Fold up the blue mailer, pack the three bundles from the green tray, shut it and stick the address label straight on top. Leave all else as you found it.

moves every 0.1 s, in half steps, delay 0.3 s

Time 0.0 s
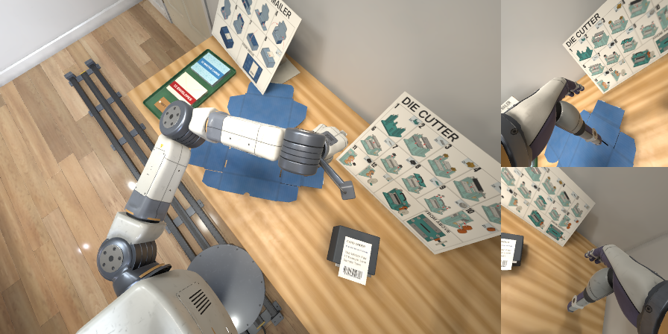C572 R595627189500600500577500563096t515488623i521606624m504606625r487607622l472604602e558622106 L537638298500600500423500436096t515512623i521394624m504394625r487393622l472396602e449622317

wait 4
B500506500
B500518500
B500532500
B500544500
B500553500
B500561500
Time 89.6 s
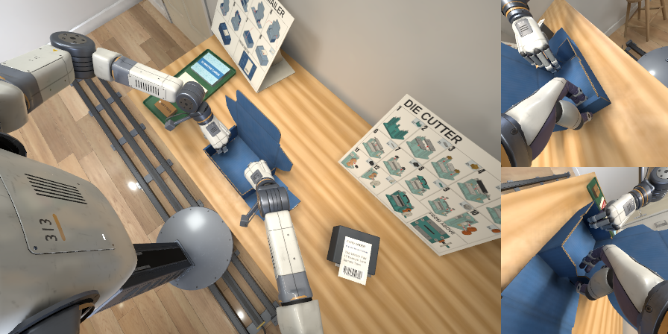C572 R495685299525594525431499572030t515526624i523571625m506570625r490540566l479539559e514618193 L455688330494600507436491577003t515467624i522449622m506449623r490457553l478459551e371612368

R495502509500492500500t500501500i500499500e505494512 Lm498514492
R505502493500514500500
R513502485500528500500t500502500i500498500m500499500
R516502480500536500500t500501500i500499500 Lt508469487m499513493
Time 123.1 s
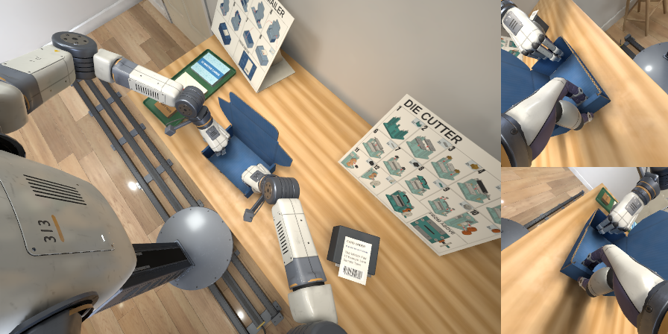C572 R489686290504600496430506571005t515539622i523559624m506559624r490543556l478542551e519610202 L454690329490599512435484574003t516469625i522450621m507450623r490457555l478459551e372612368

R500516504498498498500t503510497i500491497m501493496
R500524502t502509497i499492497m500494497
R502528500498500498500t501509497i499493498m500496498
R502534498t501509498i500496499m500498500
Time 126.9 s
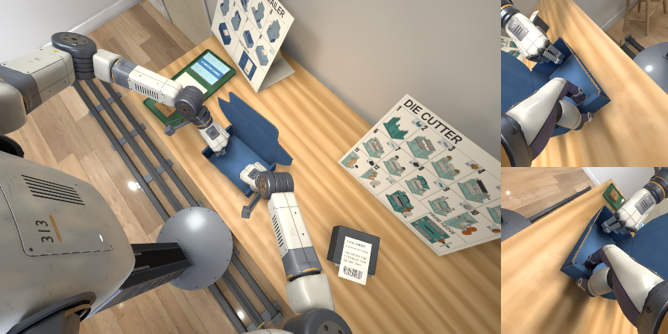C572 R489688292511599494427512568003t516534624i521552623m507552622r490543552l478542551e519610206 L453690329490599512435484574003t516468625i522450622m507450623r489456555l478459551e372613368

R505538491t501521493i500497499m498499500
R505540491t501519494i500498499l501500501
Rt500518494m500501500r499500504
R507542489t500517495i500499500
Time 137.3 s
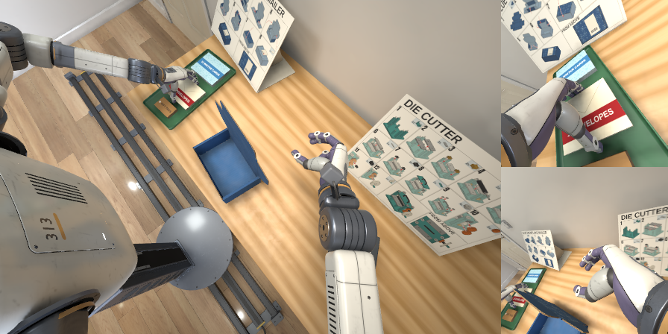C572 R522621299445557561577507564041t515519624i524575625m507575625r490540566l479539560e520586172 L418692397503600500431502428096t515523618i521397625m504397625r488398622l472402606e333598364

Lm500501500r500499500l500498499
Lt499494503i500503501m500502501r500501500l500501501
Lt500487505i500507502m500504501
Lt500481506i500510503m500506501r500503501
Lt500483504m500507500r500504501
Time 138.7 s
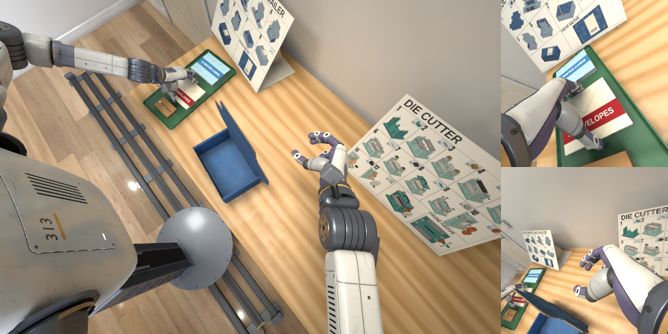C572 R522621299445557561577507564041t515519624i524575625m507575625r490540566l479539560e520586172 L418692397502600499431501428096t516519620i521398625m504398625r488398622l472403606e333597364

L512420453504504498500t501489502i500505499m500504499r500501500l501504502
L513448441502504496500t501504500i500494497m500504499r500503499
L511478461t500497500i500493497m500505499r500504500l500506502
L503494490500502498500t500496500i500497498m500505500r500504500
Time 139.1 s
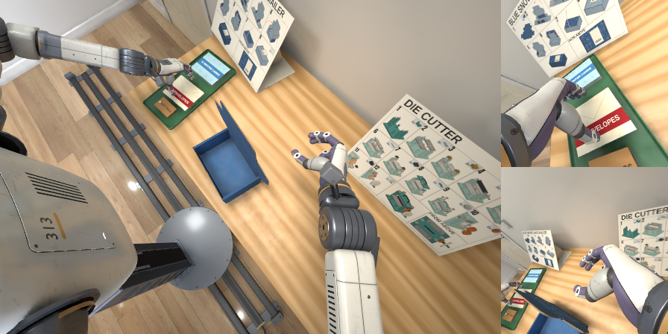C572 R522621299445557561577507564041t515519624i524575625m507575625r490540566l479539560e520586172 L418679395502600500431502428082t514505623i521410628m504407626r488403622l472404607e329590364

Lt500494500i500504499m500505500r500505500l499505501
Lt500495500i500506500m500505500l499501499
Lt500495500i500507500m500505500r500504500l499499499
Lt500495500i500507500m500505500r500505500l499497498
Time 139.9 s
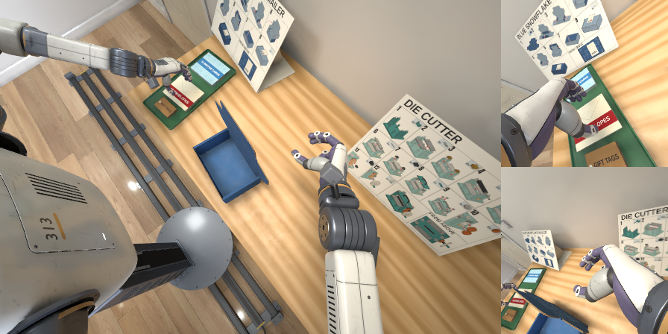C572 R522621299445557561577507564041t515519624i524575625m507575625r490540566l479539560e520586172 L420672387505600501429504430062t515494624i521415625m504419625r488411622l473417611e327586364

Lt500495500i500505500m500504500r500505500
Lt500495500i500504500m500504500r500505500
Lt500495500i500504500m500504500r500505500
Lt500496500i500504500m500504500r500505500
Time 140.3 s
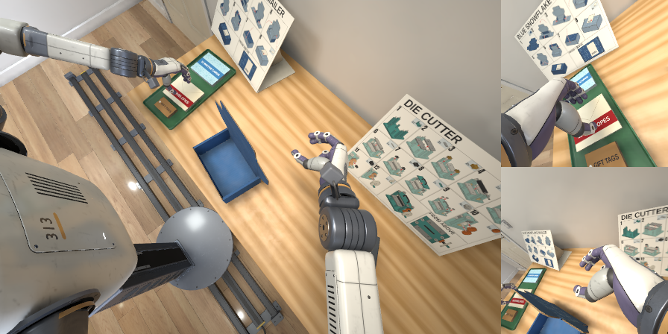C572 R522621299445557561577507564041t515519624i524575625m507575625r490540566l479539560e520586172 L420672387505600501429504430050t515488624i521422625m504425625r488418622l472412610e327586364

Lt500496500m500504500r500505500
Lt500496500i500504500m500504500r500505500
Lt500496500m500504500r500505500
Lt500496500i500503500m500504500r500505500
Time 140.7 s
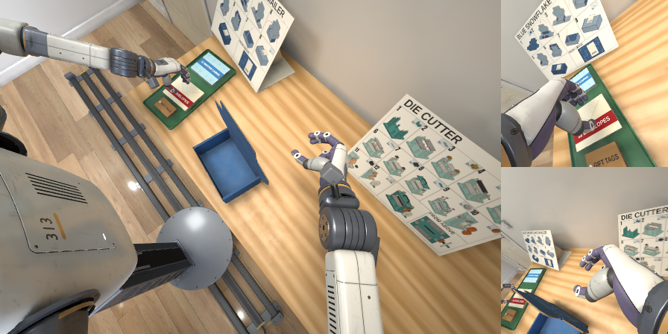C572 R522621299445557561577507564041t515519624i524575625m507575625r490540566l479539560e520586172 L420672387505600501429504430039t515483624i521427625m504430625r488424622l472410609e327586364

Lt500496500i500503500m500504500r500505500
Lt500496500i500503500m500504500r500505500
Lt500496500i500503500m500504500r500505500
Lt500496500i500503500m500504500r500505500
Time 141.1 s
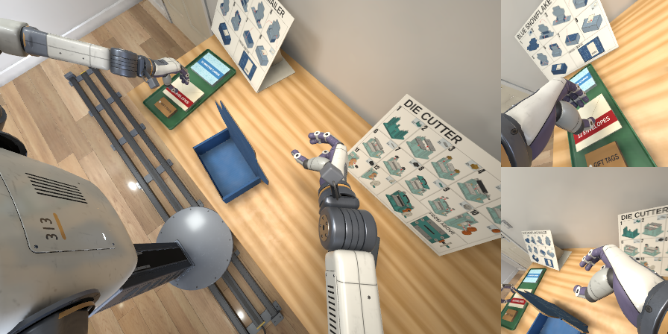C572 R522621299445557561577507564041t515519624i524575625m507575625r490540566l479539560e520586172 L420672387505600501429504430031t515478624i521431625m504435625r488430622l472410609e327586364

Lt499496500i500503500m500504500r500505500
Lt499496500i500503500m500504500r500505500
Lt500496500i500498500m500504500r500505500
Lt500496500m500505500r500505500
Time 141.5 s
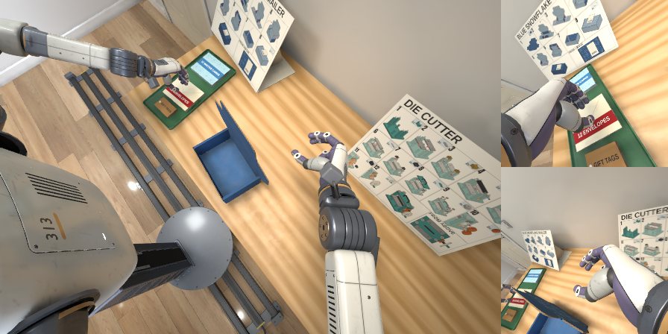C572 R522621299445557561577507564041t515519624i524575625m507575625r490540566l479539560e520586172 L420672387505600501429504430022t516474624i521434625m504440625r488436622l472410609e327586364

Lt500496500m500505500r500505500
Lt500496500m500505500r500505500
Lt500496500i500499500r500505500
Lt500496500r500504500
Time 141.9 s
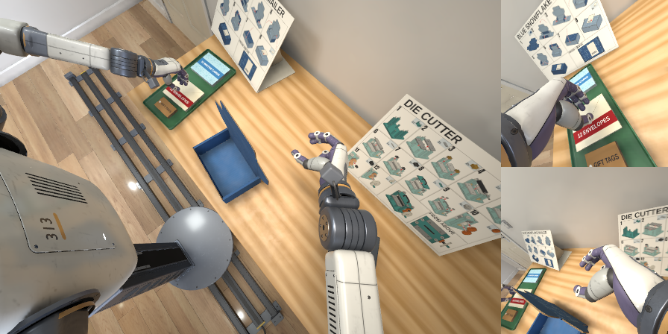C572 R522621299445557561577507564041t515519624i524575625m507575625r490540566l479539560e520586172 L420672387505600501429504430015t515469624i521434625m504445625r488442622l472410609e327586364

Lt500496500i500499500
Lt500496500i500499500
Lt500496500
Lt500496500i500499500
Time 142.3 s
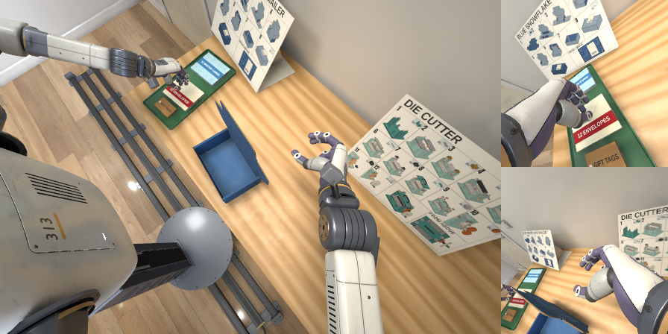C572 R522621299445557561577507564041t515519624i524575625m507575625r490540566l479539560e520586172 L420672387505600501429504430008t515465624i521433625m504449625r488448622l472410609e327586364

Lt500496500i500499500
Lt500498499i500501500r499496500
L498504504t499512502i500491501m499487503r499484502l500495498
L497510506500498502500t499541501i500470500m499458503r498463503l499485493
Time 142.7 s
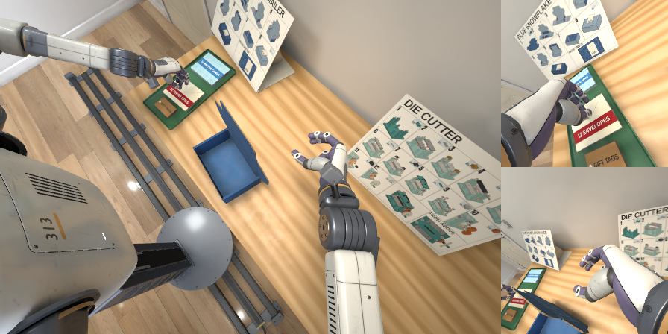C572 R522621299445557561577507564041t515519624i524575625m507575625r490540566l479539560e520586172 L420672387505600501429504430004t515460625i521432625m504449625r488449622l472410609e327586364

L495514509t500557495i500457494m500444497r499445496l500482490
L497514508t501549492i500463492m500450492r500453493l498482489
L495512511500498502500t500530491r501471492l500489493
L495512511m500487495r501487495l500494495
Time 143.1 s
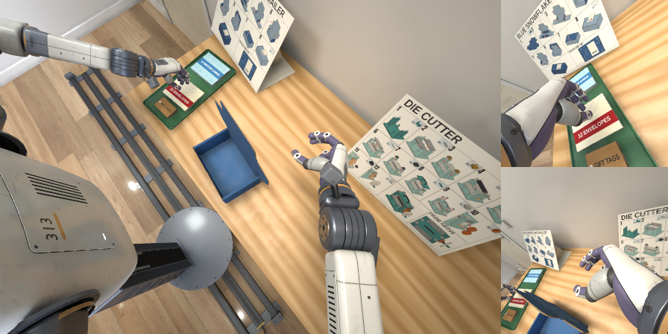C572 R522621299445557561577507564041t515519624i524575625m507575625r490540566l479539560e520586172 L420673388504600501429504429027t515471626i521422626m504436628r487433624l472405607e327586364

L495512509498498502500t500505498l501497497
L497514508
L497514508500498500500
L495514509500498502500
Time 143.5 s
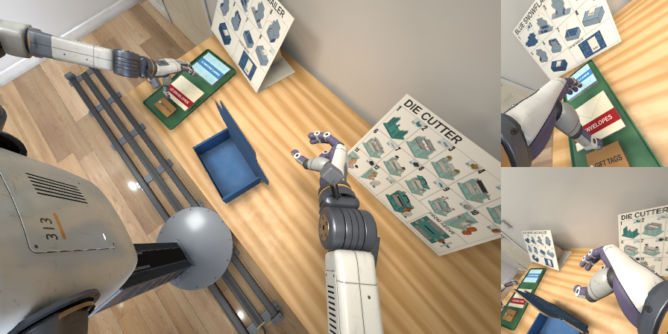C572 R522621299445557561577507564041t515519624i524575625m507575625r490540566l479539560e520586172 L419675390503600501430503428096t515520618i521385619m504386621r487386617l471388597e327588364

L495512509
L495512511500498502500
L495514511
L495514509498498502500
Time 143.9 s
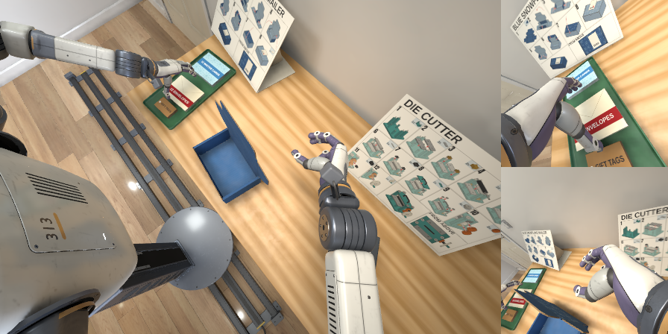C572 R522621299445557561577507564041t515519624i524575625m507575625r490540566l479539560e520586172 L418678391502600501431502428096t515521618i521385618m504384620r487384616l472387596e328589364

L495512509498498502500
L497512508
L499508506500498500500
hold
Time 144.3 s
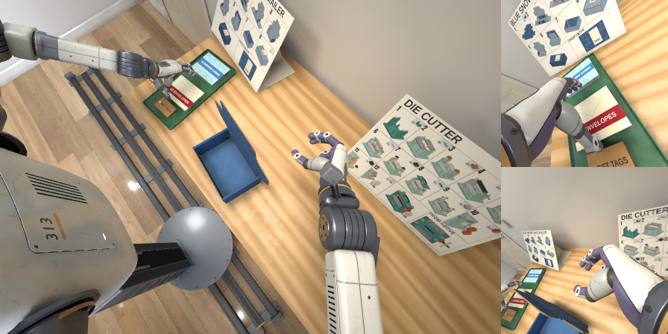C572 R522621299445557561577507564041t515519624i524575625m507575625r490540566l479539560e520586172 L417681394500600500432500427096t515521618i521385618m504384620r487384616l472387596e329590364

hold
hold
L500520500
L498538500502500500500
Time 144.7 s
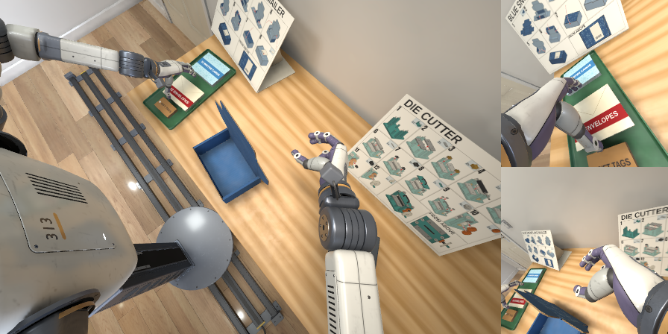C572 R522621299445557561577507564041t515519624i524575625m507575625r490540566l479539560e520586172 L416682395500600500433500426096t515521618i521385618m504384620r487384616l472387596e329591364

L498544500502498498500
L500536502
L502530504
L506524503
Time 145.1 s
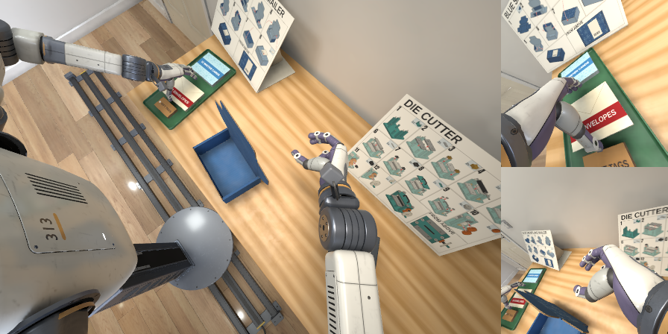C572 R522621299445557561577507564041t515519624i524575625m507575625r490540566l479539560e520586172 L416687395500600501433501426096t515521618i521385618m504384620r487384616l472387596e330593364

L504514504
hold
hold
Lt500495503i500504503m500505503r500505503l500506505
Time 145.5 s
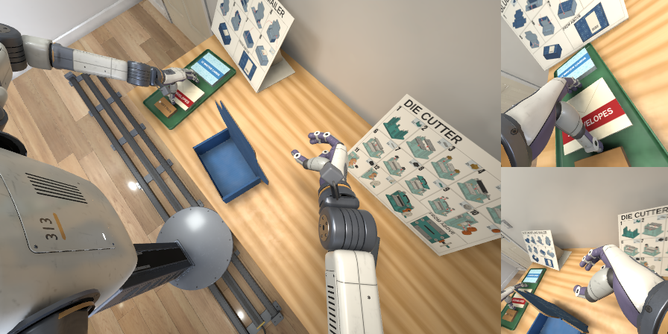C572 R522621299445557561577507564041t515519624i524575625m507575625r490540566l479539560e520586172 L417693395501600501433501425096t515522618i521385618m504384620r487384616l472387596e332598364

hold
Lt500494503i500505503m500505503r500505503
Lt500494503i500507504m500505503r500505503l500504503
Lt500495502i500506503m500505502r500505503l500505503
Lt500497501m500506502r500505502
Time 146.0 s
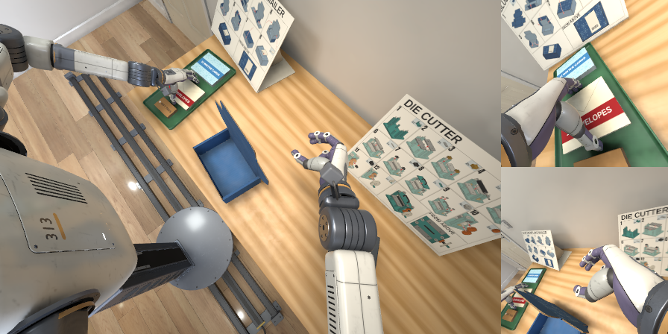C572 R522621299445557561577507564041t515519624i524575625m507575625r490540566l479539560e520586172 L417693395501600501433501425096t515519620i521387620m504388622r487387618l472391599e332598363

Lt500501499i500501500m500506501r500502501l501504502
Lt499489503i500506502m500502500r500502500
Lt500479505i500510503m500504500
Lt500471506i500513504m500506501r500503501
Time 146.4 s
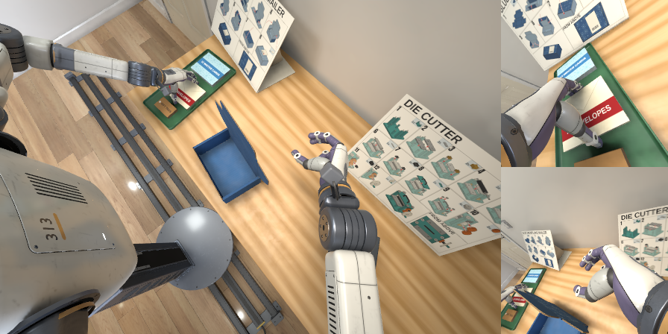C572 R522621299445557561577507564041t515519624i524575625m507575625r490540566l479539560e520586172 L417693396501600501433502425096t516516621i521391623m504392624r487392621l472397603e332598364

Lt500473505i500514504m500507501r500503501
hold
Lm500508501r501505501
Lt500475504
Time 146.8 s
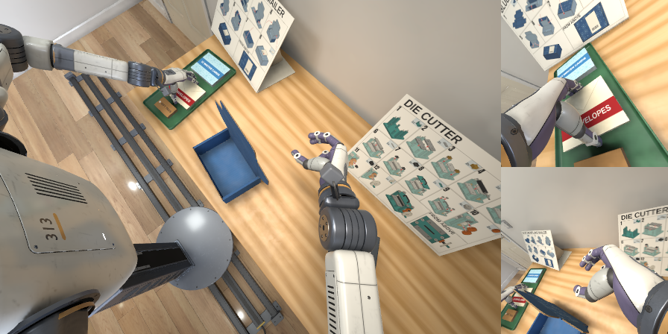C572 R522621299445557561577507564041t515519624i524575625m507575625r490540566l479539560e520586172 L417693395501600501433502425096t515514622i521392623m504392624r487392621l472399604e332598363

hold
Lr500504501
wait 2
L500492500502500500500
L500482500
L502476502
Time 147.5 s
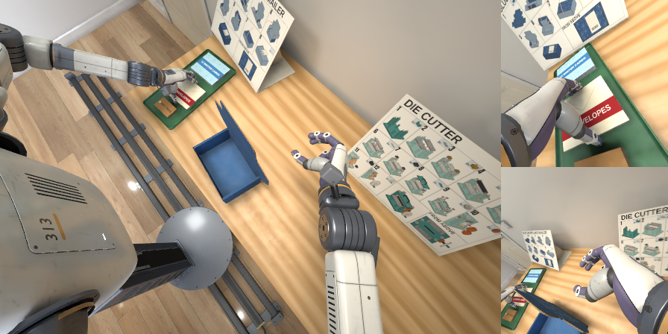C572 R522621299445557561577507564041t515519624i524575625m507575625r490540566l479539560e520586172 L417693395501600501433501425096t515514622i521391623m504392624r487392621l472399604e332598364

L502470502
L500456500
L502438498
L506422481500502500500
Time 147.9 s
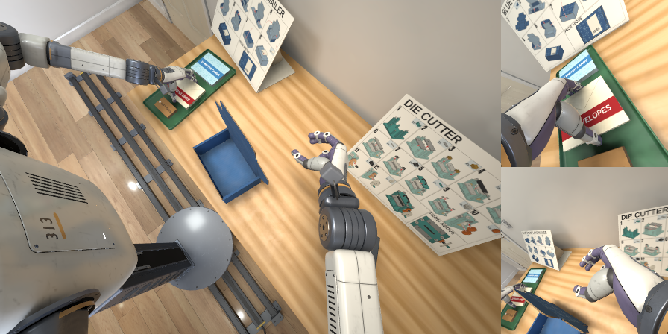C572 R522621299445557561577507564041t515519624i524575625m507575625r490540566l479539560e520586172 L417689395501600501433502425096t516514622i521391623m504392624r487392621l472399604e331596364

L514418457502504498500
L522436428504508496500
L529458403505510493500
L534474392503510494500
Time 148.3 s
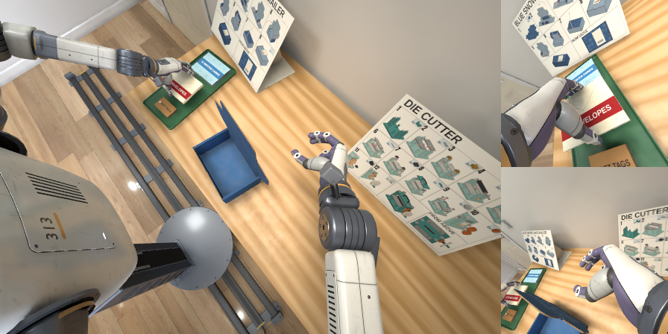C572 R522621299445557561577507564041t515519624i524575625m507575625r490540566l479539560e520586172 L418677393501600502433502426096t516514622i521391623m504392624r487392621l472399604e328590364

L538476390503510494500
L541480394505510493500e520536504
L545486394505510491500
L551490395505510491500
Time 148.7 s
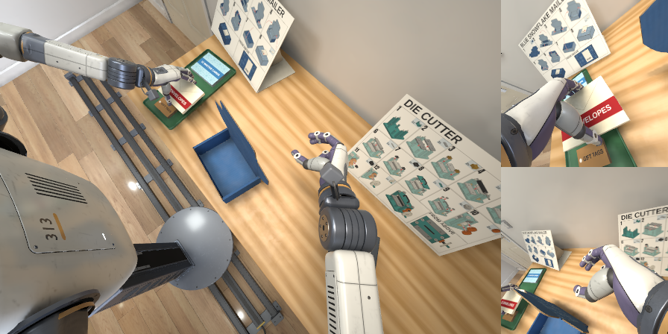C572 R522621299445557561577507564041t515519624i524575625m507575625r490540566l479539560e520586172 L424668374506600505429508430096t516514622i521391623m504392624r487392621l472399604e327588363

L557498396505510493500t499476504
L561502398505510493500
L565506402505510493500e575598481
L566506404505510493500e580592475
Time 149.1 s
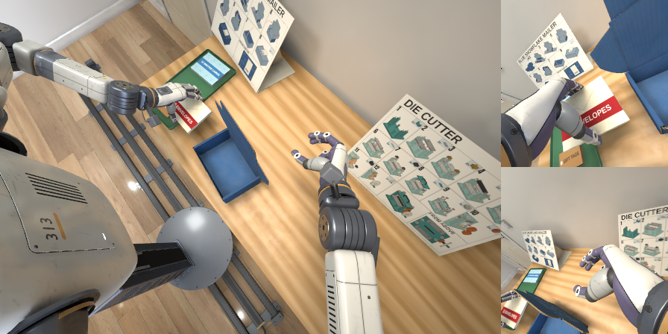C572 R522621299445557561577507564041t515519624i524575625m507575625r490540566l479539560e520586172 L433665353512599508425514436096t516514622i521391623m504392624r487392621l472399604e332598364

L568506404505510493500e583590466
L566506404505510493500e583584458
L566508404505510493500e584578452
L566508406505510493500e586570448
